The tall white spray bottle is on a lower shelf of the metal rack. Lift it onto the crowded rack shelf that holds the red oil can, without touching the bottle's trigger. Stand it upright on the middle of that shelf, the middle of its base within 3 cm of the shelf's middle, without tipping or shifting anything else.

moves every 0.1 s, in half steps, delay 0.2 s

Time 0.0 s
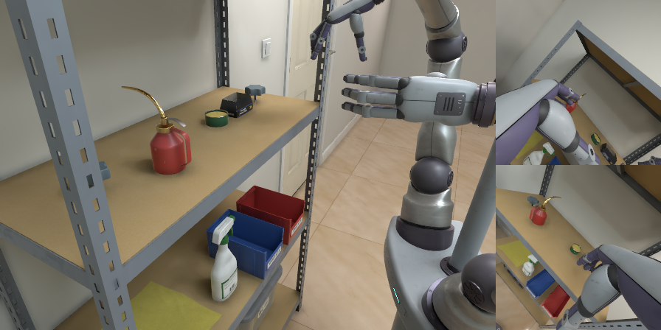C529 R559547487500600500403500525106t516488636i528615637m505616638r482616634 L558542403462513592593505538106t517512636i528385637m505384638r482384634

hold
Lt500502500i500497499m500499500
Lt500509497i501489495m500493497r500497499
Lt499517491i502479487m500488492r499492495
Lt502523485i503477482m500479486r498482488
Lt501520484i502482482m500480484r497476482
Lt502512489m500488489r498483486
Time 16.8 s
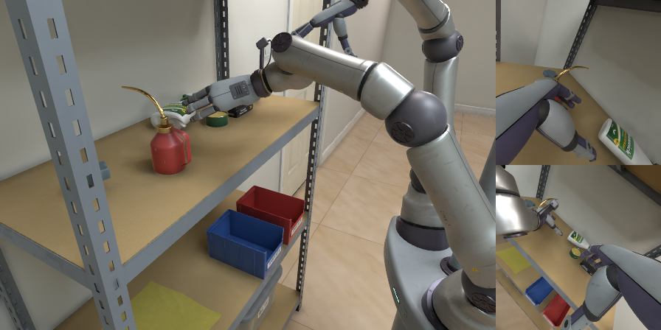C529 R547550489498600495404499526106t517472626i531634624m506634625r481632624 L476571463446551567576497565099t515506637i528390639m505390639r483394636

R406524514489502510500t500499499i500499502m500498503 L569488414497484497500t500501500m500498500
R398526517489502512500t500505502i500497501m500498500 L565488409499484496500
R396528517490502514500t500517507i499489505m500493502 L560490407499484498500t500499500i500501500
R397528519489502516500t499500500i500500501m500499500 L557492405498482501500
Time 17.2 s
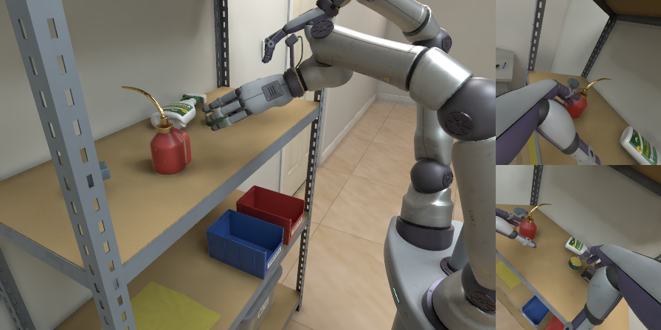C529 R528555491492599488404495528106t517473627i530630628m505631629r481630625 L491568445439553559568497574106t516513635i528385637m506385638r482385634

R397528519489502516500t500495498i500503499m500502500 L555494404498482501500
R397528519489502516500 L552494403500482500500
R397528519489502518500 L548494402500482500500
R397530521487502519500 L545496401499482503500
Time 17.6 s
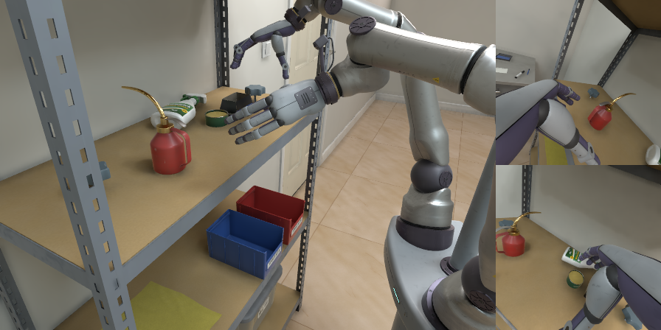C529 R505561495481596479405488529106t517476628i530628629m505629629r481630625 L503566423431552550558498582106t516512635i528386637m505385638r482385634

R397530521488502521500 L543496401499482504500
R397530521488504521500 L543496401501480504500
R397532521489504523500 L542498404501480504500
R400532522489504525500 L534500419501484504500
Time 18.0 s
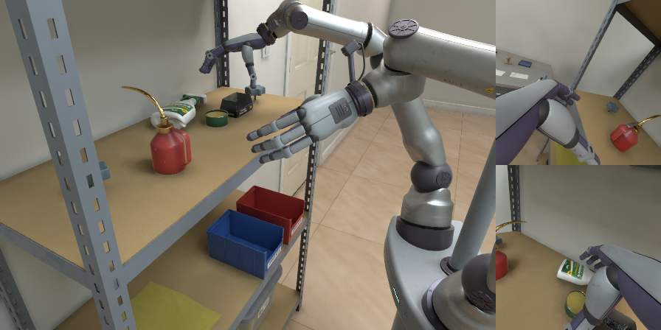C529 R482567500468590471408478532106t517474628i530628629m506630629r481630625 L513565401423550541546499589106t516512635i528386637m506385638r482385634

R406530522489504525500 L527500436501486502500
R418528519489504523500 L523498448501488502500
R435524513491504518500 L517500461501492502500
R449518511494504515500 L510500478
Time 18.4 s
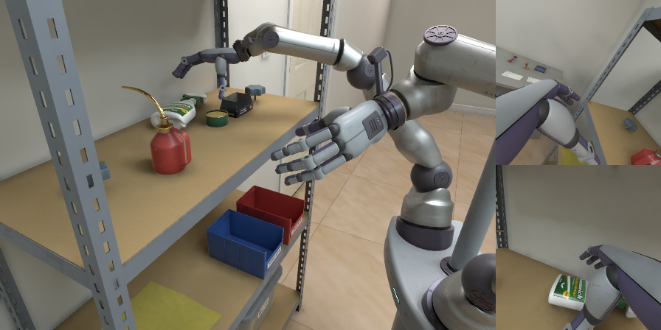C529 R460574504453581465413466537106t517474628i530628629m505630629r481630625 L520564384418547532536499593106t516512635i528386637m505385638r482385634

R459516509496504512500
R478508505
R494502500499502503500
hold
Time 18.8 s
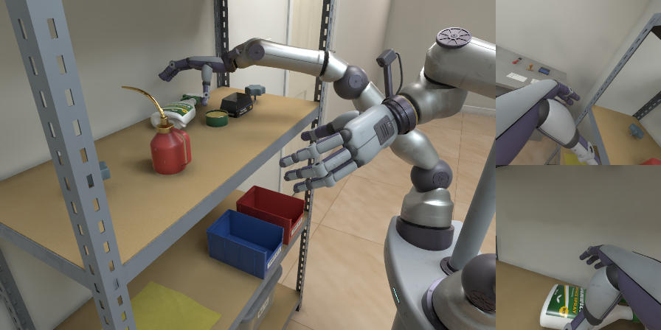C529 R450578507445574462418460541106t517474628i530628629m505630629r481630625 L521564380417546530533499594106t516512635i528386637m506385638r482385634

hold
R489520499499500498500t500502501i500498502m500497502r500498502
R479540499496498495500t500505503i499496503m500495503r500495503
R475554502495498491500i499495504m500495504r501495503
